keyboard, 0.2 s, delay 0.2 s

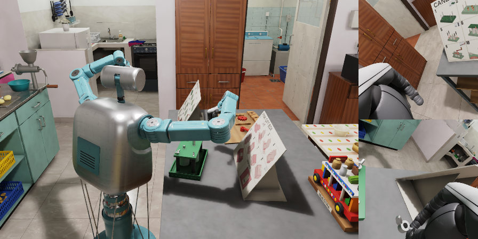R 184 695 1466, -2 100 2, -53 -3 84, 0, tips 15 40 124, 16 55 125, 7 44 63. L -305 570 1874, 0 100 1, -64 0 -77, 15, tips 15 -25 124, 15 -68 125, 6 -44 74. Base. Camera 854, 0 41 91, 100 1 0

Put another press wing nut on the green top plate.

R> a17 f1 s16 q5
